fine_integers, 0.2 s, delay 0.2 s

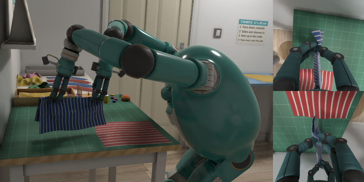R 460 191 139, 24 5 -97, -33 94 -4, 0, tips 0 -11 142, 12 3 142, -12 -2 145. L 604 240 149, 33 7 -94, 32 -95 4, 0, tips 0 1 144, 12 -10 147, -12 -14 144. Base. Camera 393 1240 412, -8 -97 -22, -100 7 6
46043,19102,13907,-4931,28560,88,0,0,-1128,14232,1152,289,14181,-1151,-192,14521,60394,23966,14931,-30353,-5083,-5403,0,0,52,14380,1151,-973,14709,-1152,-1398,14382,0,0,0

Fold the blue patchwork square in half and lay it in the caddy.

45729,19074,14108,-4914,28549,124,0,0,429,13438,1151,-243,13950,-1152,-1829,13615,60193,23976,15158,-30350,-5091,-5441,0,0,-1971,13064,1151,1266,13672,-1151,-585,14047,1,-10,0
